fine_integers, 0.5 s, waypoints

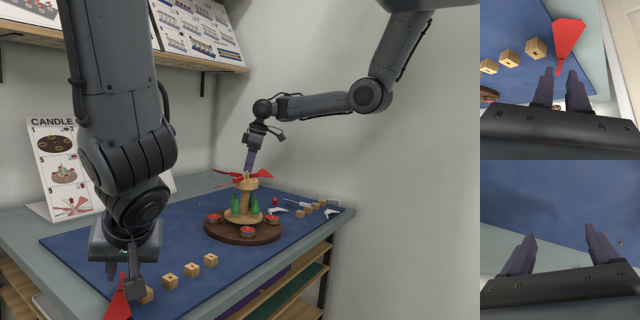R 518 -234 970, 14 10 -98, -57 82 0, 74. L 297 389 912, 52 -23 -82, 56 82 12, 22. Base. Camera -136 644 1203, 61 -77 -19, -77 -63 7
51784,-23352,96966,-8953,28362,762,7403,29727,38867,91212,7911,24138,-861,2171,0,0,0

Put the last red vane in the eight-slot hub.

51843,-23441,97006,-8951,28360,750,7403,31531,37926,88520,7940,24123,-881,2171,13,-1,-1
